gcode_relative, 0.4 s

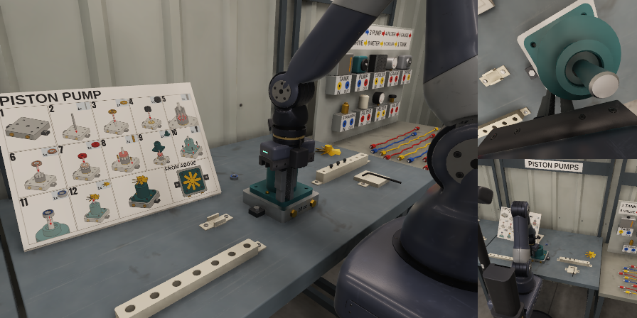R 359 51 55, 0 0 -100, -16 -99 0, 13. Base. Camera -19 519 352, 70 -62 -34, -66 -75 1

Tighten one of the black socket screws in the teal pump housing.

G91 G1 X1.2 Y3.2 Z-0.5 A0.0 B0.0 C-39.5 S0.0
